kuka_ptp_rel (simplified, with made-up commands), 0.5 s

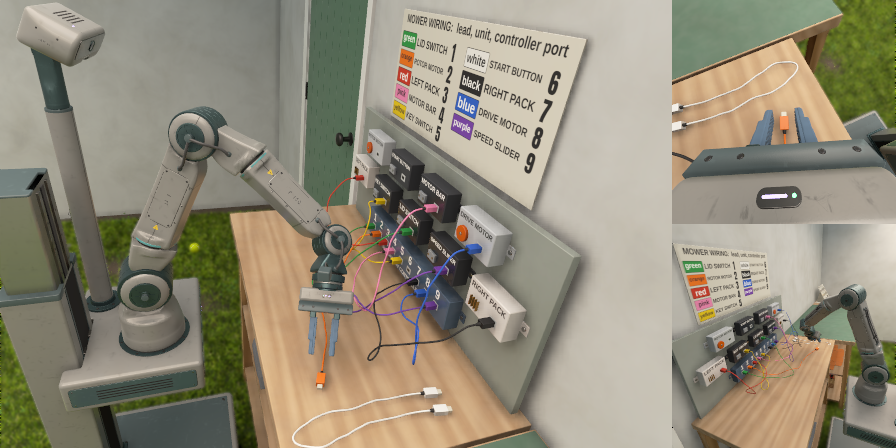R joints -1 17 -24 116 -44 55 115, 407 -285 907, -23 -63 -75, -94 33 1, 30. Torso joints 375. Base. Camera 196 -908 1562, 29 83 -48, 95 -29 7

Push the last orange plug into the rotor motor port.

PTP_REL {A1 -0.11, A2 6.99, A3 -0.45, A4 2.32, A5 -1.29, A6 -7.18, A7 6.66}
